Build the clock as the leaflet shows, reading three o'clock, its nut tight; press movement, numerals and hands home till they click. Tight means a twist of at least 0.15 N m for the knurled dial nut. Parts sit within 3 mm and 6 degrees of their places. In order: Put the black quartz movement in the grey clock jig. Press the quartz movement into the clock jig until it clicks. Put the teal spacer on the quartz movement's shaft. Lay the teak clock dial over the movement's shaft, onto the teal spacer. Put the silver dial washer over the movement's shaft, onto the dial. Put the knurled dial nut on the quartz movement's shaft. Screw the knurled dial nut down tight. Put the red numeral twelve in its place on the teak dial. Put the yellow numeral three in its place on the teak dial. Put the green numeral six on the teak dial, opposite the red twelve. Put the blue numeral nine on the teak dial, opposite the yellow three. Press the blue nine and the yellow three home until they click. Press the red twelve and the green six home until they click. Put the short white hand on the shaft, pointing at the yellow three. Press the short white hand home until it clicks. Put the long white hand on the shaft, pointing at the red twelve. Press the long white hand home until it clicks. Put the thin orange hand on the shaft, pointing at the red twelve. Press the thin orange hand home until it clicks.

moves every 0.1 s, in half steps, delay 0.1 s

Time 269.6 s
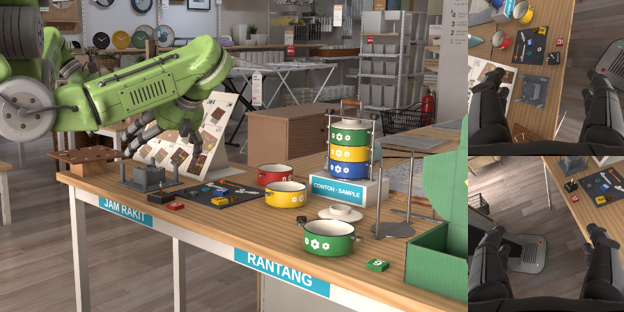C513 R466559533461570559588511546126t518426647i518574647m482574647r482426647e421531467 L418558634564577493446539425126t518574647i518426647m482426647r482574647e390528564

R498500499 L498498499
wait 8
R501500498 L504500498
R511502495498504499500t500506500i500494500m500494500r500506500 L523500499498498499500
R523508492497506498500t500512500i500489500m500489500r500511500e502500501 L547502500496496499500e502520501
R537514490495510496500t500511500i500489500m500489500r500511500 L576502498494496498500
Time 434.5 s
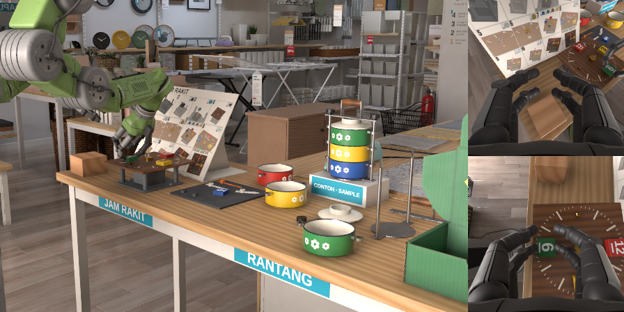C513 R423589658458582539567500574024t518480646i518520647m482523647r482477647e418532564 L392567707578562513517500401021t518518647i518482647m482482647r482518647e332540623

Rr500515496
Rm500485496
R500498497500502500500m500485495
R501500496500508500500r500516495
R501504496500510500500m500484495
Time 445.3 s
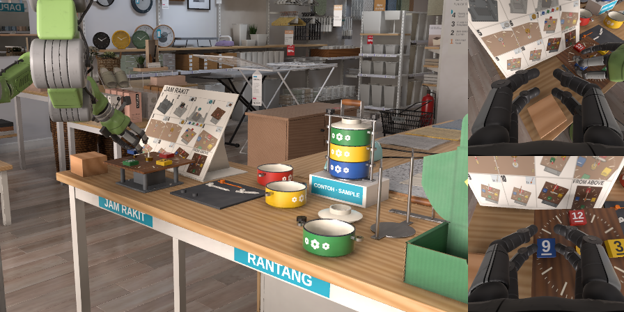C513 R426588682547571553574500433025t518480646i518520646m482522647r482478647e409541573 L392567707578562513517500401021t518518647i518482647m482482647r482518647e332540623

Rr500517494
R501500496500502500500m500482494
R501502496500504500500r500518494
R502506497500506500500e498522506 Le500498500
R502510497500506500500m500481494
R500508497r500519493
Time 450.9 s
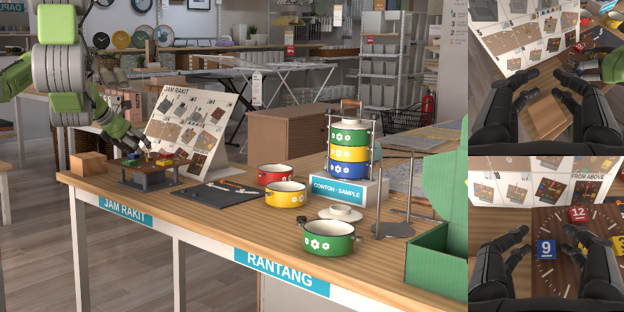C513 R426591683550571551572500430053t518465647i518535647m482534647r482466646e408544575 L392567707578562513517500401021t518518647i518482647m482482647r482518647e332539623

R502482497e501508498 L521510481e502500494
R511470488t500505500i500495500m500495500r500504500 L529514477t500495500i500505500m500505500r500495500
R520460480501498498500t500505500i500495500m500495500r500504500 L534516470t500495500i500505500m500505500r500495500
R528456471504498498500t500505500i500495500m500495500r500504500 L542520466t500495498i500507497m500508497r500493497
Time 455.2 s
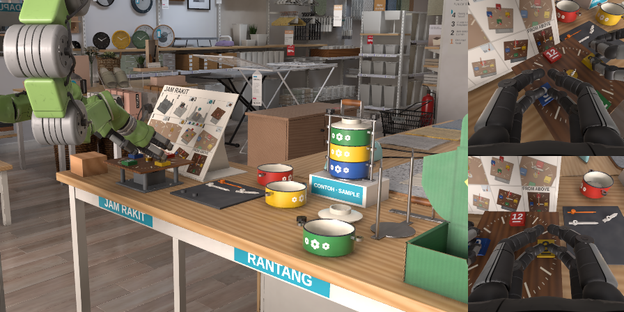C513 R450589657554560559573500432004t518490647i518510647m482509647r482490647e412548543 L427589681578561511514500401003t519509647i518490646m482491647r482510647e334546612

R504502501 L503502502
R506488502r500502499 L504490501r500503501
R502478501m500501500 L506480502m500499500
R487482491500494500500r500499500 L514482508500502500500m500501499r500500499
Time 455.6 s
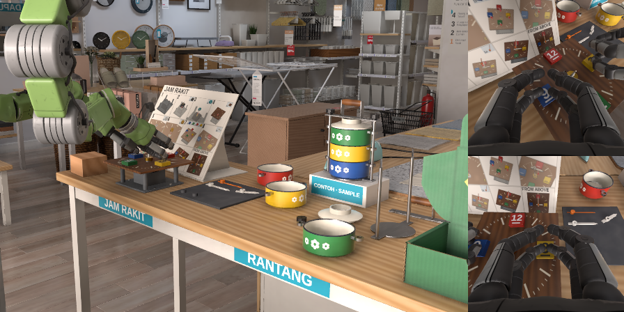C513 R451587657554561558573500432004t518490647i518510647m482508646r482492646e412548544 L427588682578562511514500401003t519509647i518490646m482489647r482512648e334546612

R471492479500488500500 L527490514500504500500r500498499
R450496481500484500500 L548496512501506498500r500498499
R431500490502480501500 L569500508501508498500
R421502500502478501500 L578500502500508500500
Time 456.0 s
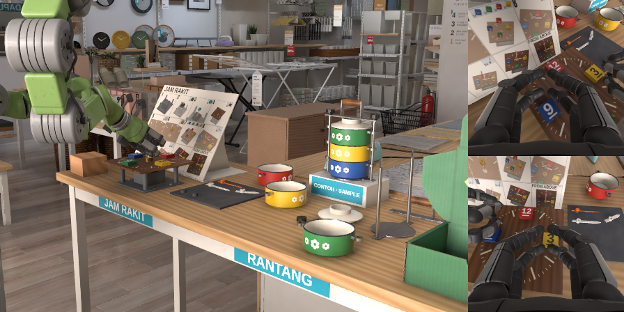C513 R443585654548562562579500439004t518490647i518510647m482509646r482491646e412547539 L436586684579561508510500401004t519509647i518490646m482490646r482511647e338545617

R424502507500478500500 L575500492502508501500
R439500516500480500500 L559500483502506501500
R457500518500484500500 L539500476500504500500
R476500512 L517498483
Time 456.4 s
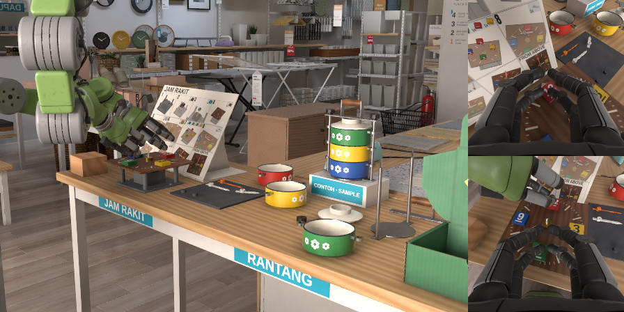C513 R428586657538562569588500452004t518490647i518510647m482509646r482491646e414546537 L451586682578562504505500400004t519509647i518490646m482490646r482511647e347543624

R490500503500496500500
hold
hold
hold
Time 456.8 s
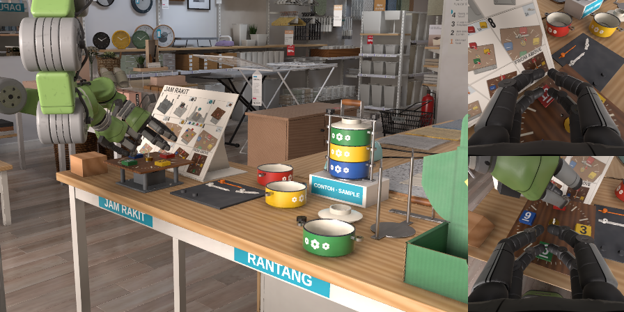C513 R426586658536562570589500454004t518490647i518510647m482509646r482491646e414547538 L452586681579562504505500400004t519509647i518490646m482490646r482511647e348543624

hold
hold
L498500499
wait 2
R498504499 L498504499
R498508499 L497508498500502500500
R497514498 L497514498
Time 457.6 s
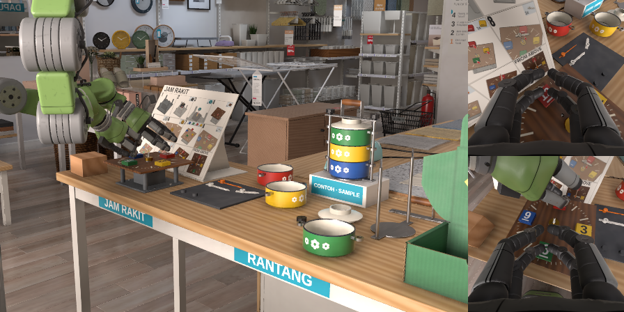C513 R426586658536562570589500454004t518490647i518510647m482509646r482491646e414547538 L452587681579562504505500400004t519509647i518490646m482490646r482511647e348543624

R497518498 L497516498500504500500
R498520496 L495518496500504500500
R499520492 L492522497500504500500
R498532489m500500501r500499501 L489532495
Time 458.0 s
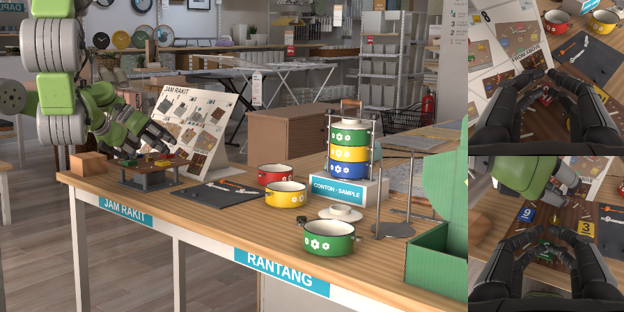C513 R426589658536561571589500454004t518490647i518510647m482510646r482491646e414547538 L451589681579561502502500400004t519509647i518490646m482490646r482510647e348544625

R501542486r500498501 L486544495
R501548486m500500501 L486550495
R502552484 L485554494m500501501
L487554493497502508500r500500501
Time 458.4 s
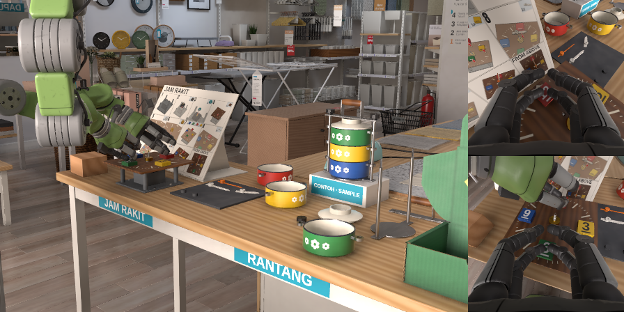C513 R426589657537558572589500454004t518490647i518510647m482510646r482491646e415548537 L451589681581559502502501400004t519509647i518490646m482489646r482510646e348545625

R501552486r500497502 Lm500502501
hold
L487552493
R502544487m500500501r500496502 L489544495
R501532491 L492534497
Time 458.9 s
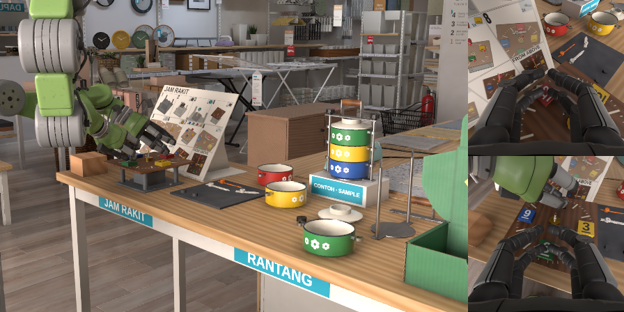C513 R426589657537558573589500454004t518490647i518510647m482510646r482492646e415548537 L451589681581559502502502400004t519509647i518490646m482490647r482510646e348545625

R502516497r500495502 L497516498
R502498501 L500500500
R502486501m500501501r500495502 L500488500
R499480502 L500480500
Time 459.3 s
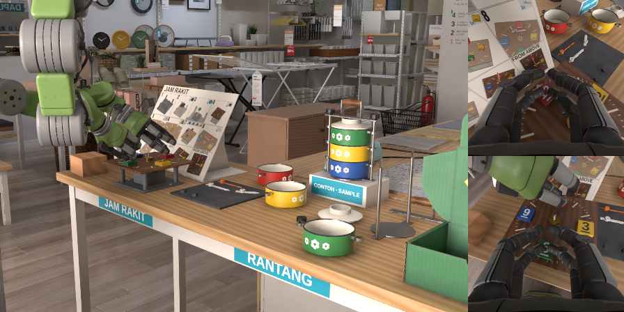C513 R426589657536561570589499454004t518490647i518510647m482510647r482489647e414548537 L451589681579561501501500400004t519509647i518490646m482490647r482510647e348544625

R498484499r500501500 L500482497
R498492496m500500499r500503499 Lm500499500
hold
hold
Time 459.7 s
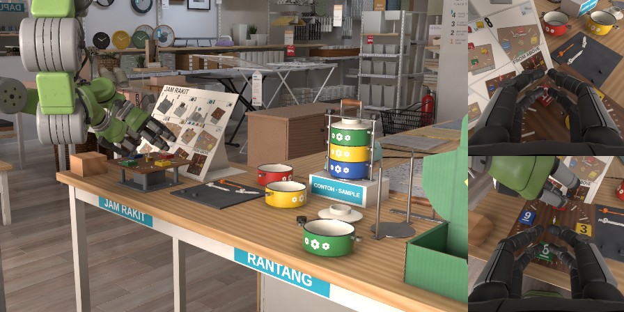C513 R426586657536562570589500454004t518490647i518510647m482510647r482489647e414547537 L451586681579562501501500400004t519509647i518490646m482491647r482510647e348543625

L500500500
hold
R498502499
hold
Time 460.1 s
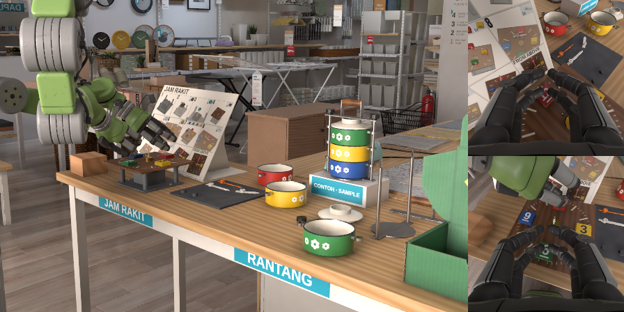C513 R426586658536562570589500454004t518490647i518510647m482510646r482490647e414547537 L451586681579562501501500400004t519509647i518490646m482490647r482510647e349543625

hold
R498500499
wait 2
R500494497 L486488505500498500500t500505499i500495500m500495499r500505499
R501486496 L471474513500496500500t500511499i500489500m500490499r500510499
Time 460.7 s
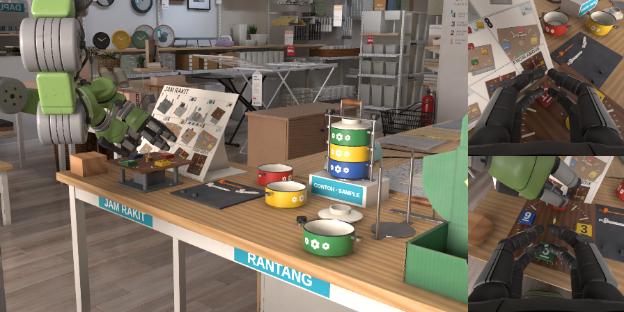C513 R426586658536562570589500454004t518490647i518510647m482510646r482490647e414547538 L451586681579562501501500400004t519509647i518490646m482490647r482510647e349543625

R501484496 L450466521500492500500t500516500i500485500m500485500r500515500
R501484496 L433462528502490501500t500514500i500486500m500486500r500514500
R505484494500500500500 L420466536500488503500
R509482491 L415472540499488502500t500503500r500505500
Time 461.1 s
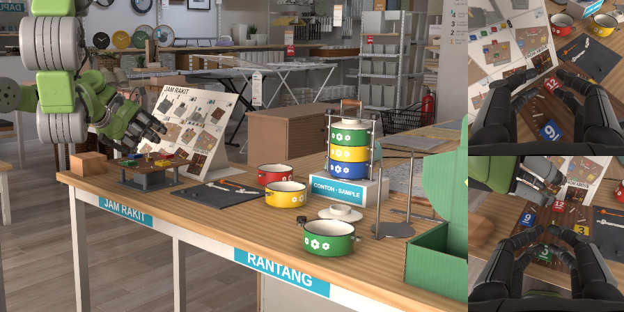C513 R426583657536562570589500454004t518490647i518510647m482510646r482490647e414546537 L441579686578562505506500400032t518525646i518477647m482477647r482523647e344542623

R513482485499500502500 L414476541499486502500
R518484481 L411478542499486502500
R521484478 L412478540500486500500
R521482478497498500500 L411476542502486501500
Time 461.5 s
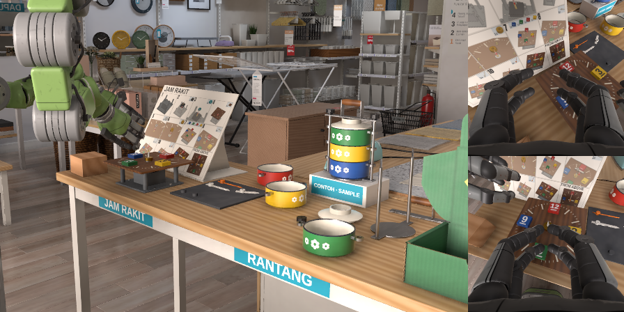C513 R429580654535562570589500454004t518490647i518510647m482510646r482490647e414545534 L422574695577563512516500401040t518528646i518472646m482472646r482528646e337541620

R518484478 L411476542500486503500
R516488482 L411476542499486502500
R513492485 L412478540499486502500
R512492487 L415478540500486503500
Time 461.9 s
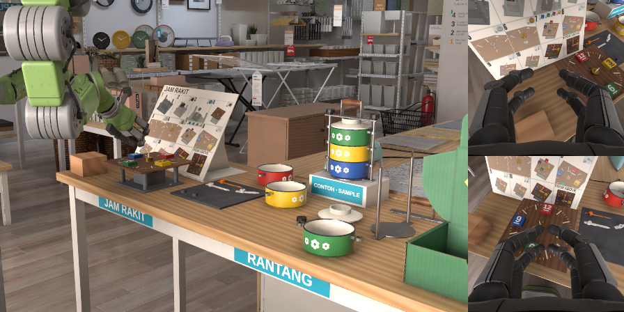C513 R433576650534564569590500455004t518490647i518510647m482510646r482490647e412543530 L403569704575563520526500404040t518528646i518472646m482472646r482528646e333540619

R512492487499500502500 L431482531500488503500
R512494487 L450486521499492502500
R509496491 L475492511
L492496504
